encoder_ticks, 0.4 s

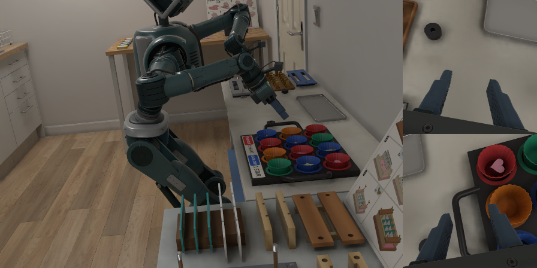R joints 103 100 -99 132 -109 64 -143, 402 -395 938, 57 0 -82, -1 -100 -1, 48. L joints 105 14 -102 122 -114 86 -70, 406 -2 932, 56 0 -83, -1 -100 -1, 48. Torso joints 325. Base. Camera 174 -1753 1403, -3 94 -35, 100 -1 -10
3218,3182,916,3546,807,2782,418,48,3248,2205,887,3431,749,3028,1252,48,325,0,0,2048

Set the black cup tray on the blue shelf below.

3218,3182,916,3545,807,2782,418,48,3249,2207,887,3432,749,3028,1252,48,325,0,-17,2048
